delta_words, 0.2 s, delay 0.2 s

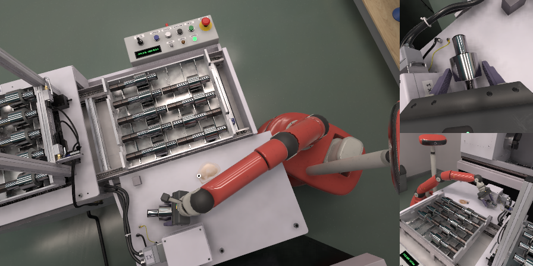R -122 987 -80, -58 78 -23, -4 25 97, 71. Camera 1765, 0 97 23, 100 0 0

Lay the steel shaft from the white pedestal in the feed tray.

R right 0 tipaway 0 close 43
